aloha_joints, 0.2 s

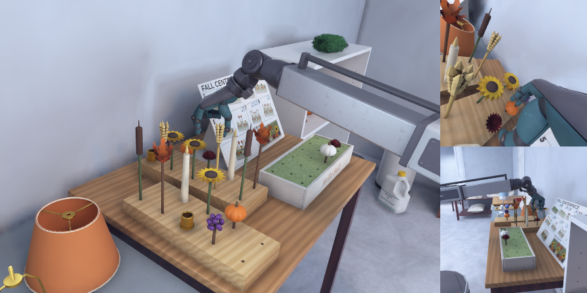R joints 35 97 305 22 -67 -41, 799 -432 171, -1 -4 -100, 100 5 -1, 59, tips 15 11 122, 24 84 123, 6 85 123, -9 31 78, -18 32 70. Torso joints 539. Base. Camera 619 522 579, 14 -89 -42, -98 -19 9
[0.607, 1.690, 0.305, 0.379, -1.169, -0.722, 0.63, 0.015, 0.011, 0.122, 0.024, 0.084, 0.123, 0.006, 0.085, 0.123, -0.009, 0.031, 0.078, -0.018, 0.032, 0.070, 0.539, 0.000, 0.000, 0.000]

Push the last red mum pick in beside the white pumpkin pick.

[0.606, 1.649, 0.302, 0.388, -1.126, -0.738, 0.63, 0.015, 0.011, 0.122, 0.024, 0.085, 0.123, 0.006, 0.085, 0.123, -0.008, 0.031, 0.078, -0.018, 0.032, 0.070, 0.539, 0.000, 0.000, 0.000]
